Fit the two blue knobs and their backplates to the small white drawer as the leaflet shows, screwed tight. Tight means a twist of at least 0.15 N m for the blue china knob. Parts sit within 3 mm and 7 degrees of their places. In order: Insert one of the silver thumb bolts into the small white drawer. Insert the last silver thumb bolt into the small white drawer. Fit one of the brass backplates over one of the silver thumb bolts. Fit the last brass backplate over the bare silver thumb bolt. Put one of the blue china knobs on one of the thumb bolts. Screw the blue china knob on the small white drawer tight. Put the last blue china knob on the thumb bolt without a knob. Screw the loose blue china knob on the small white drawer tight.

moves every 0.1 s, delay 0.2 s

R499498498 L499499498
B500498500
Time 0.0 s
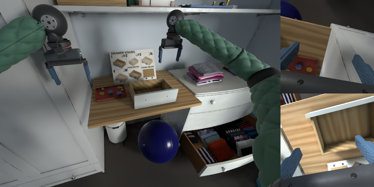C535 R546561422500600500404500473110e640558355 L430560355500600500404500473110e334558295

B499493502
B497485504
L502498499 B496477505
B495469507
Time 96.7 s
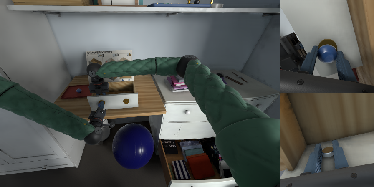C535 R438620396500600500599500513023e563552381 L439617383488500599439579493037e361524317

hold
hold
L502498499500500500514
L502498499500500500509
hold
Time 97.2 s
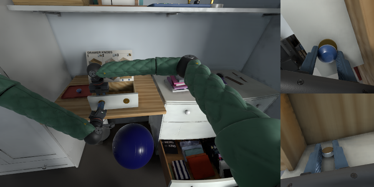C535 R438620396500600500599500513023e563552382 L439617383488500599439579492037e361524317

hold
hold
L501499499
L501499499502500488500
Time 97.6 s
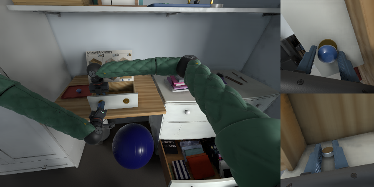C535 R438620396500600500599500513023e563552382 L439617383488500599439579492046e361524317

L501499499504500466500
L500499499506500449500
L499499499507501443500e459558472
L500499499508501442500
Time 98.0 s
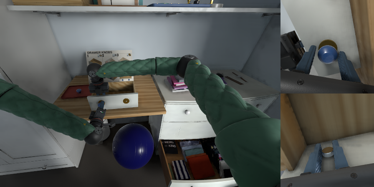C535 R438620396500600500599500513023e563552381 L439617383487501599465594495046e351536311

L502498499508500442500
L502499499508500442500e476557474
L501498499508500443500
L501499499508501443500e485550475
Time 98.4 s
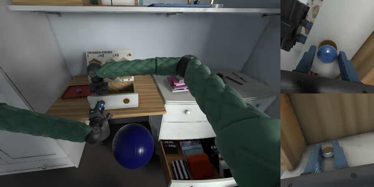C535 R438620396500600500599500513023e563552382 L440617383487501599545589505046e339559300

L501499499508500443500
L501498499508500443500e492546478
L502499499508500442500
L501498499508500442500e496543478
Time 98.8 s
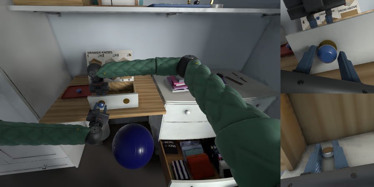C535 R438620396500600501599500513023e563552382 L440617384487501599595528512046e333579290

L502499499507501443500
L501498499508500443500e499540479
L501499499508500444500
L502499499508500443500e505540481
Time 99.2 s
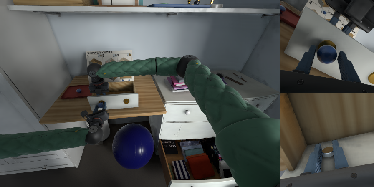C535 R438620396500600501599500513023e563553382 L440617384488501599585448511046e332596281

L502499499507500443500
L502499499507500442500e508539481
L501499499507500443500
L501498499506500455500e508530485
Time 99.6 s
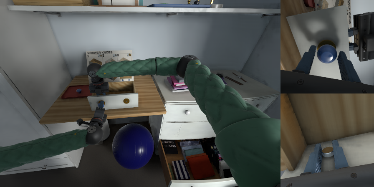C535 R438620396500600500599500513023e563553382 L440617384488501599520402503046e334613273

L501499499503500477500
L501498499
hold
hold
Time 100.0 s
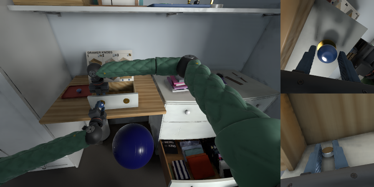C535 R438620396500600501599500513023e563552382 L440617384488501599468405497046e337620268

L501499499501500501460
L501499499501500501460
L501499500500500500460
L501498500500500500462
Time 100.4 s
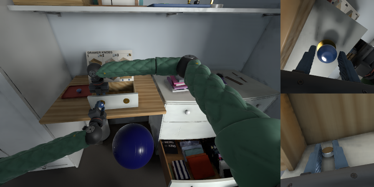C535 R438620396500600500599500513023e563552382 L439617384488500599469405496046e336620268

hold
hold
L502498499498500512500
L502498499496500534500e494476514
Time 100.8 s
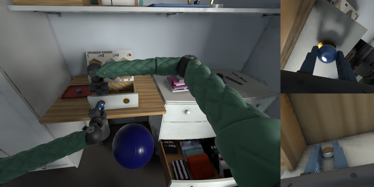C535 R438620396500600500599500513023e563552382 L439617384488500599469405496037e336620268

L502498500494500551500
L502498500493500557500e492461522
L502499500493500557500
L501499500493500558500e495460522
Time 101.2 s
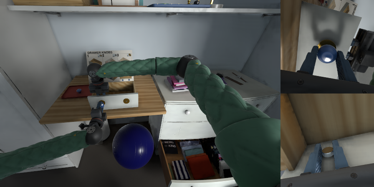C535 R438620396500600500599500513023e563553382 L440617384488500599519402502037e334609274

L501499500493500557500
L501499500493500557500e500459523
L501499500493500557500
L501499500493499557500e504457525
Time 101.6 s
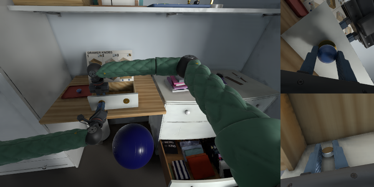C535 R438620396500600500599500513023e563552382 L440617384489500599585448510037e332592283

L501499499493499557500
L502498500493499558500
L502498500493499557500e512457526
L501498499493499559500
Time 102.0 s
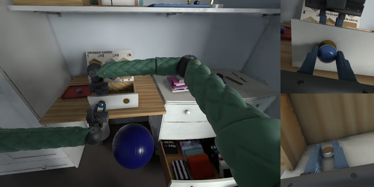C535 R438620396500600500599500513023e563552382 L440617383489500599596526511037e334575292

L501498499493500558500e519448528
L502498500493500557500
L502498500493500557500
L502498499493500557500e531449528
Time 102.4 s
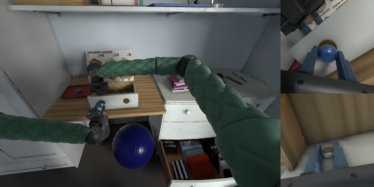C535 R438620396500600500599500513023e563552382 L439618383488500599545589505037e341554303

L502498499493500558500
L502498499493500557500e545444530
L502498500494501545500
L502498500497501524500
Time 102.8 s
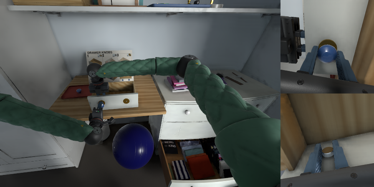C535 R438620396500600500599500513023e563552382 L439617383488500599466594496037e355532314

L501498499
hold
hold
L501498499500500500515
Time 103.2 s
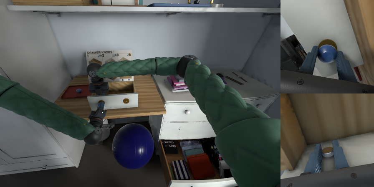C535 R438620396500600500599500513023e563552381 L439617383488500599439579493037e361525316

L502498499500500500509
hold
hold
L501499499502500488500
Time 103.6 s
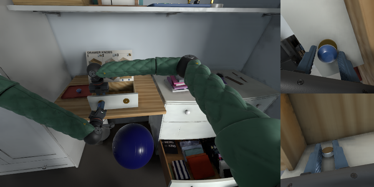C535 R438620396500600500599500513023e563552382 L439617383488500599439579493046e361525316

L501499499504500466500
L500499499506500449500
L500499499507500442500e460560473
L501499499508500442500
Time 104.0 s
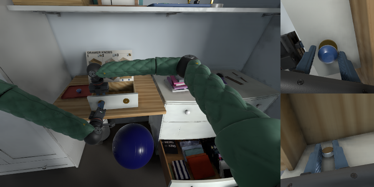C535 R438620396500600500599500513023e563552381 L439617383488501599465593495046e350537311

L502498499508500442500
L501499499508500442500e477556474
L501498499508501443500
L502498499508501443500
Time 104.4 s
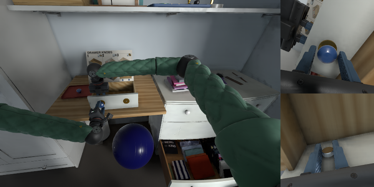C535 R438620396500600500599500513023e563552382 L440617383487501599545589505046e338560300

L501499499507500443500e488551475
L501499499507500443500e491546477
L502499499508500444500e494543479
L501499499508500443500
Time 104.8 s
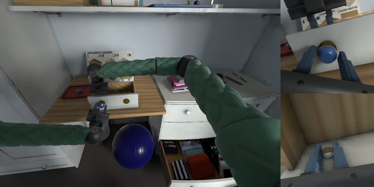C535 R438620396500600501599500513023e563552382 L440617384488501599595527512046e333580290

L501499499508500443500e499542479
L501499499508500443500
L501498499508500443500e503539481
L502499499507500444500
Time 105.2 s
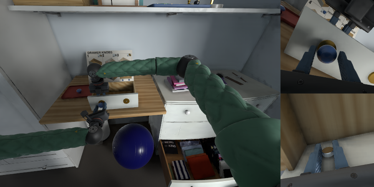C535 R438620396500600501599500513023e563552382 L439617384488500599584448511046e332597280

L502498499507500444500e506538481
L502499499507500443500
L501499499508500442500e510538481
L501500499506500454500
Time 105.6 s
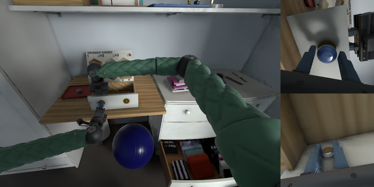C535 R438620396500600501599500513023e563552382 L440617384488501599521402503046e335613272

L501498499503500477500
L501498499501500494500
hold
hold
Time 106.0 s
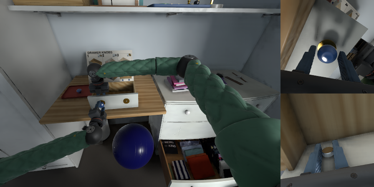C535 R438620396500600501599500513023e563552382 L440617384488501599469405497046e337621268

L501499499500500500460
L501498499500500500460
L501498499500500500460
hold
L501498499500500501490
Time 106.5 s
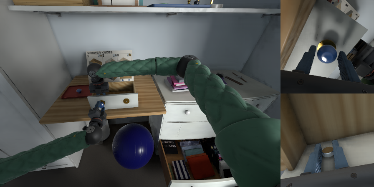C535 R438620396500600500599500513023e563552382 L439617384488501599469405497038e337621268

L502498499500500501490
L502498499499500512490
L502498499496500534500e494477514
L502498499494500551500
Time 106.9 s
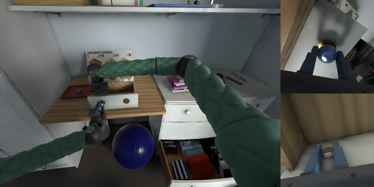C535 R438620396500600500599500513023e563552382 L439617384488500599470405497037e336620268

L502498500493500558500e491461522
L502499500493501558500e493460522
L502499500493501557500
L501499500493500558500e497460522
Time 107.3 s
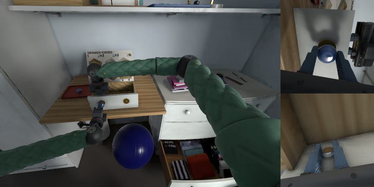C535 R438620396500600500599500513023e563553382 L440617383488500599538408505037e333605276

L501498500493500558500
L501498500492500558500e502457524
L501498500493499559500
L501498500493499559500e506457525
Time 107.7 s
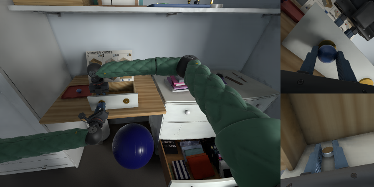C535 R438620396500600500599500513023e563553382 L440617383489500599593465510037e332589285

L501498500493500558500e510457525
L501498500493500557500e512453526
L501498500494500557500
L501498500493500557500e517453526
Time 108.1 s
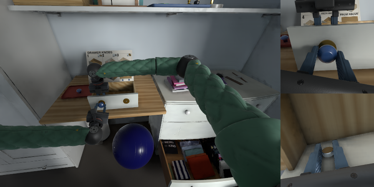C535 R438620396500600500599500513023e563552382 L440617383488500599588546510037e335570294

L501498499493500559500e522448528
L502498499493500557500
L502498500493500559500
L502498500493500560500e540443532
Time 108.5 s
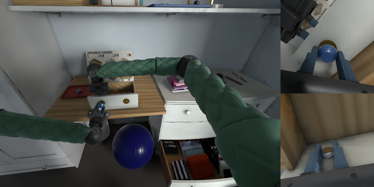C535 R438619396500600500599500513023e563552382 L439617383488500599528596503037e343550304

L502498500493500560500
L502498499495499547500e542453527
L501498499497499526500
hold
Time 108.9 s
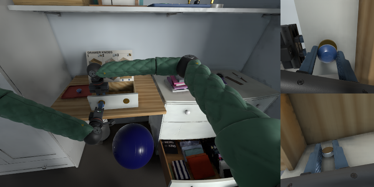C535 R438620396500600500599500513023e563552382 L440617383489500599450586494038e359528316

hold
R500498499500500500518 L501498500500500501519
L501498500
hold
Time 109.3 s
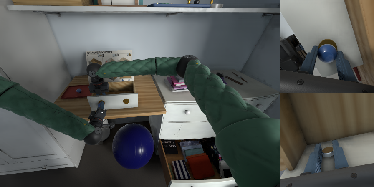C535 R438620396500600500599500513023e563552382 L439617383488500599440579493037e360525316

hold
R501499499
hold
R501497500 L501499497
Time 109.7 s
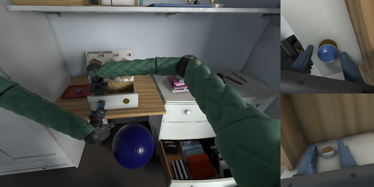C535 R438620396500600500599500513041e563552382 L439617383488500599439579493056e360525316

R501489501 L503499488
R502481503 L503498476500499499500e500504501
R508475505 L501498466498496496500
R516474507 L496497461495493491500
